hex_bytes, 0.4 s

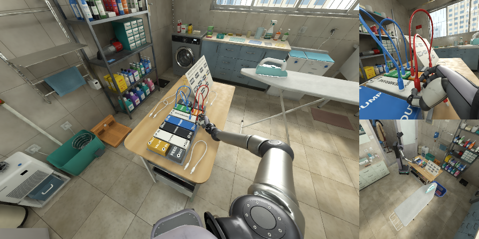R 113 615 554, -75 48 45, 40 -22 89, 12, tips 16 22 90, 14 58 92, 5 36 60, -8 34 52. Base. Head -18 48. Camera 1464, 0 74 67, 100 0 0

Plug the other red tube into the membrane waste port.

7EA81471D800800800D497F77E07FD8008008008007FB8188007FE80C800800800800800
